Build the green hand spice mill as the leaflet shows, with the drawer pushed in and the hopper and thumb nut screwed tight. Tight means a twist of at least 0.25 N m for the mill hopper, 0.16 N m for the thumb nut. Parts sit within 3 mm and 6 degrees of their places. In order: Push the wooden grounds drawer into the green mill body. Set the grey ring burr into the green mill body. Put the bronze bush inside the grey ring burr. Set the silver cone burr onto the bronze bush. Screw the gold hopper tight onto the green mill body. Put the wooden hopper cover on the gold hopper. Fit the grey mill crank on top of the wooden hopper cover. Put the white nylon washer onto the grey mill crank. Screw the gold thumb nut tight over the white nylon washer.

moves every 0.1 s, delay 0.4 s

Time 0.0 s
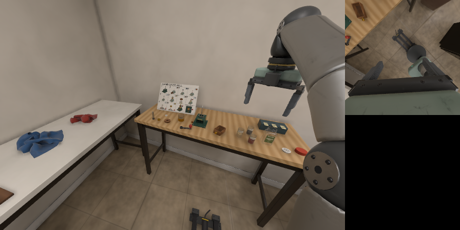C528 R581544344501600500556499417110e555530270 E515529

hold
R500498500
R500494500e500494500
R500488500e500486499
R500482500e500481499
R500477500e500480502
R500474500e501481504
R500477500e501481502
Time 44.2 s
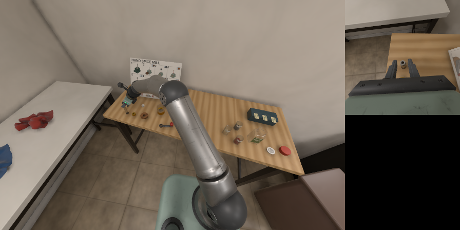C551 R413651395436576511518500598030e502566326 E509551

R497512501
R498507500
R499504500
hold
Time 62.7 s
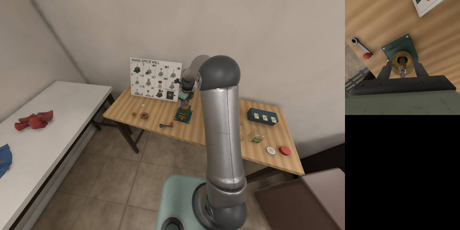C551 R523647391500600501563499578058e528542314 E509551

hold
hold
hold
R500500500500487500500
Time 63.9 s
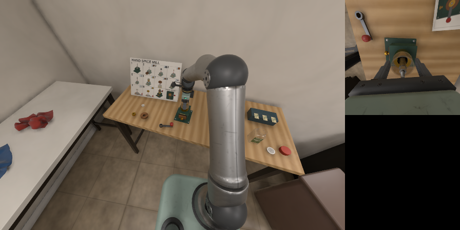C551 R523648391499600501509499600068e533541314 E509551

R500500501500443500500
R500500500500443500500e519504505
R500500500500443500500
R501500500500444500500
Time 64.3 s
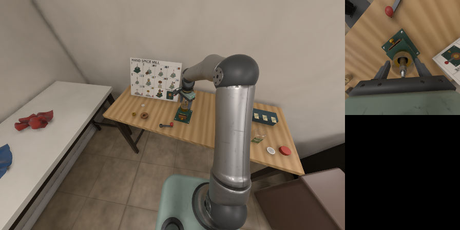C551 R523647391499600500430499572068e540542315 E509551

R500501499500444500500
R500500499500443500500
R500500500500443500500
R500500500500444500500
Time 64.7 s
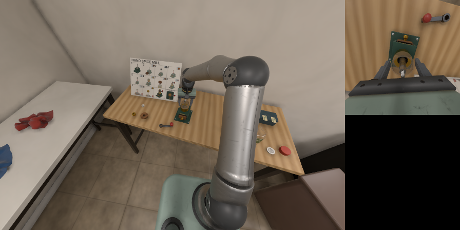C551 R523648391499600500400499493068e547543317 E509551

R500501500500444500500e519509505
R500500500500443500500
R500500500500443500500
R500500500500444500500
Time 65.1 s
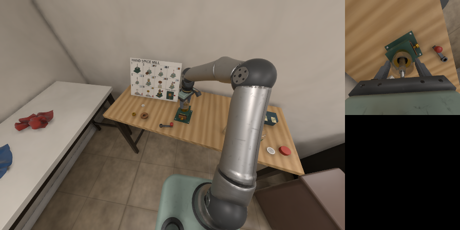C551 R523648391500600499441499419068e554546318 E509551

R500500500500444500500
R500500501500443500500
R500500500500443500500e518513505
R500501500500444500500
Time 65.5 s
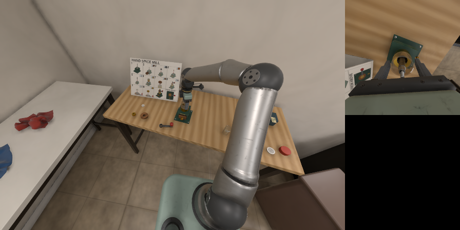C551 R523648391501600499523499403068e562549320 E509551

R500501500500444500500
R499500500500456500460
R500500500500479500460
R500500500500495500460
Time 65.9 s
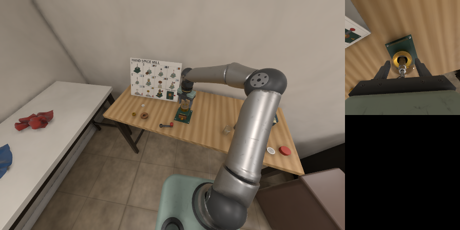C551 R523648391501600500589499454068e569554322 E509551

R500500500500500500490
R500500500500514500490
R500500500500537500490e492493497
R500500500500551500500
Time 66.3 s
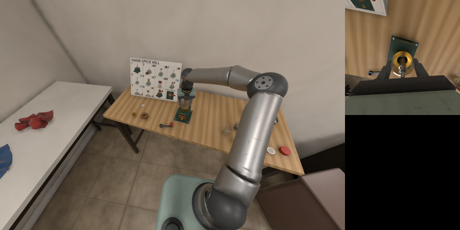C551 R523648391501600501600499504058e574558323 E509551

R500500500500556500500
R500500499500557500500
R500500499500556500500
R501500499500556500500
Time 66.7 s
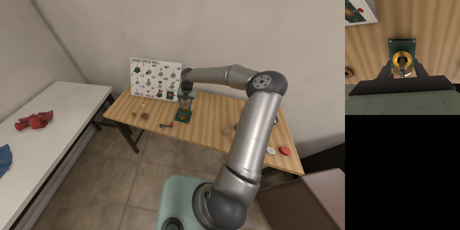C551 R523648391501600500597499478058e572557323 E509551

R501500499500557499500
R500500499500557499500e485492497
R500500499500557499500
R500500499499556500500
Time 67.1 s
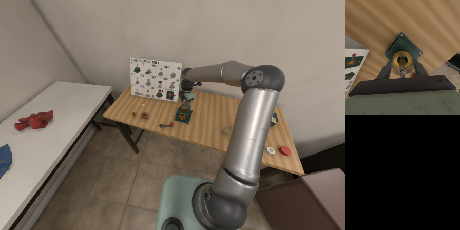C551 R523648391500600499537499407058e565551321 E509551

R500500499499557500500
R500500499499557500500
R500500499499557500500
R500500499499556500500
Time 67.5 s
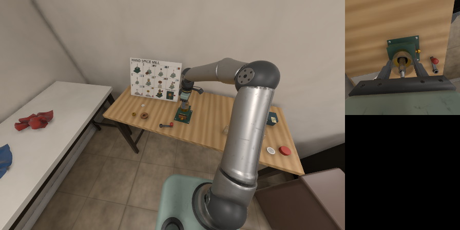C551 R523648391500600499453499412058e558547319 E509551

R500500499499556500500
R500500499499557500500
R500500499499557500500
R500500499500557500500e487498497
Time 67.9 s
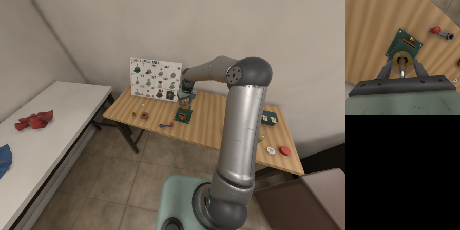C551 R523648391499600500402499478058e550544318 E509551

R500500499500557500500
R500500499500556500500
R500500500500556500500
R500500500500556500500
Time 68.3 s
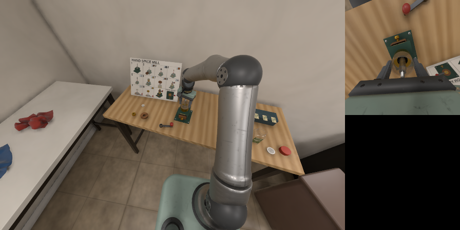C551 R523648391499600500420499560058e543542316 E509551

R500500500500557500500
R500500500500557500500
R500499500500556500500
R500499500499543499500
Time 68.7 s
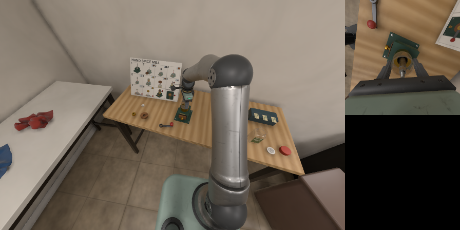C551 R523648391499600501493499600058e536542315 E509551

R500499500499521499500
hold
hold
hold
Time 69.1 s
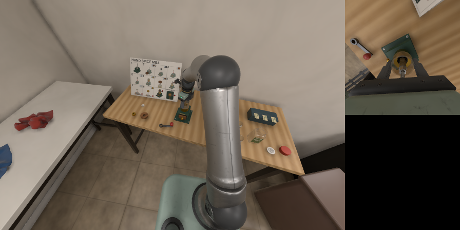C551 R523648391500600501570499572058e529542314 E509551

hold
hold
R500498499
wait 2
R500498499500500500510
hold
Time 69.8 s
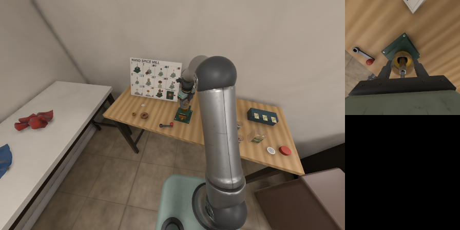C551 R523648391500600501577500564058e527542314 E509551

hold
hold
R500501500500487500500
R500501500500464500500
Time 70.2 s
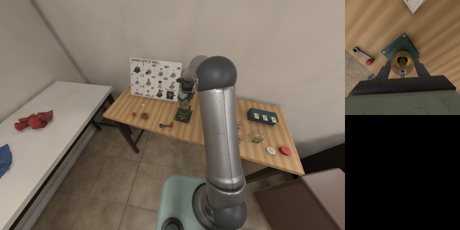C551 R523648391500600501577500564063e527542313 E509551

R500500500500449500500e518498503
R500500500500444500500
R500500500500444500500
R500500500500444500500
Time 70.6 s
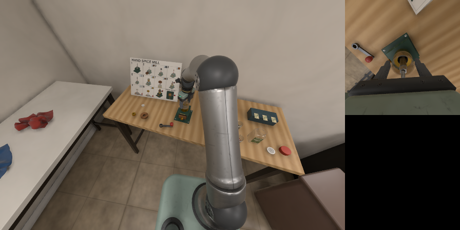C551 R523647391500600501566499575068e527542313 E509551

R500500500500444500500
R500500500500443500500
R500500500500443500500
R500500500499444500500
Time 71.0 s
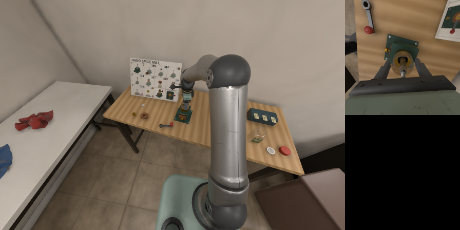C551 R523648391500600501488499599068e535541315 E509551

R500500500499444500500e519505504
R500500500500444501500
R501500500500457501460
R500500500500479500460
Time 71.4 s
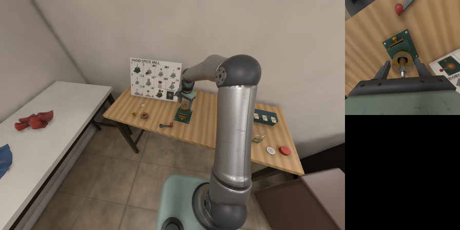C551 R523648391499600500416499555068e541542316 E509551

R500500500500495499460
R500500500500500500490
R500500500500513500490
R500500500500536500490
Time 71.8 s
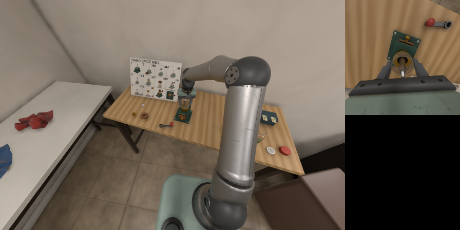C551 R523647391499600499401499488058e549544317 E509551

R500501500500552500500
R500501500500556500500
R500500500500556500500
R500500500500556500500
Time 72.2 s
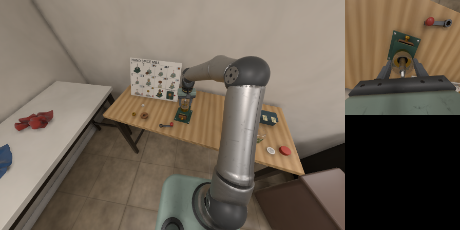C551 R523647391499600499400499501058e548544317 E509551

R501500500500556500500
R501500500500557499500e486499498
R501500500500557499500
R501500499500557500500
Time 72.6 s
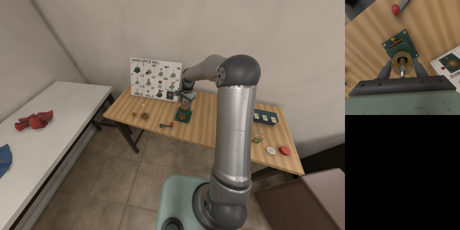C551 R523648391499600500435499576058e541542316 E509551

R500500499501558500500
R500501499501559500500
R500500499501546500500
R500500500501522500500
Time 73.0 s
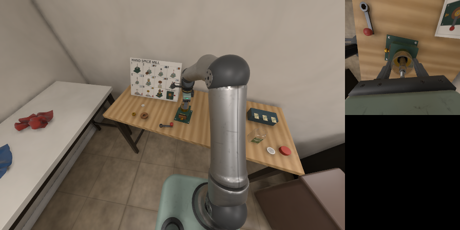C551 R523648391500600500514500599059e534542315 E509551

hold
R500500500500502499500
hold
hold
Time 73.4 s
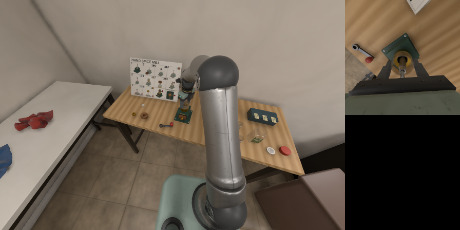C551 R523648391500600501575500566059e528542314 E509551

R500500500500501500512
hold
hold
hold
